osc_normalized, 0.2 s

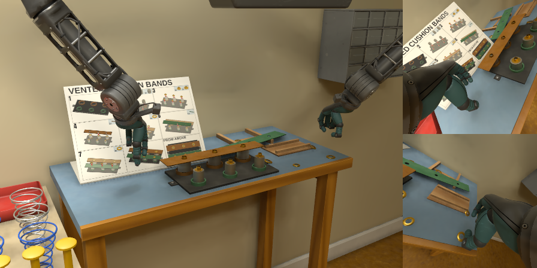R 162 -327 81, 3 3 -100, 100 -5 3, 23, tips 16 20 106, 16 74 108, 6 44 74, -10 40 66. L 112 331 110, -1 -1 -100, -94 34 0, 51, tips 15 -14 125, 24 -80 125, 7 -80 125, -10 -40 66. Base. Camera -888 511 500, 89 -32 -31, -34 -94 0

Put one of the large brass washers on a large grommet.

[-0.012, -0.118, -0.199, -0.021, 0.001, -0.035, 0.50, -0.001, -0.008, 0.000, 0.000, 0.000, 0.000, 0.000, 0.000, 0.000, 0.000, 0.000, 0.000, 0.000, 0.000, 0.000, 0.000, 0.000, 0.000, -0.06, 0.000, 0.000, 0.000, 0.000, 0.000, 0.000, 0.000, 0.000, 0.000, 0.000, 0.000, 0.000, 0.000, 0.000, 0.000]
